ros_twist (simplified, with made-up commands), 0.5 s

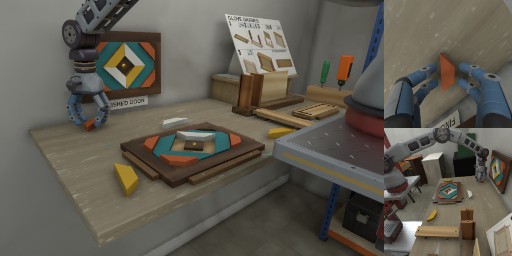R 935 274 25, 1 0 -100, 73 68 1, 43, tips 18 -29 147, 18 30 147, -18 29 147, -18 -30 146. Camera 158 526 287, 71 -62 -34, -64 -76 4

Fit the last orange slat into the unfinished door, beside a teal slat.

twist: {linear: {x: 0.000, y: 0.000, z: -0.002}, angular: {x: 0.00, y: 0.00, z: 0.00}}
gripper: {position: 0.024}
thumb: {thumb_x: 0.000, thumb_y: 0.019, thumb_z: 0.000}
index: {index_x: 0.000, index_y: -0.014, index_z: 0.000}
middle: {middle_x: 0.000, middle_y: -0.014, middle_z: 0.000}
ring: {ring_x: 0.000, ring_y: 0.014, ring_z: 0.000}
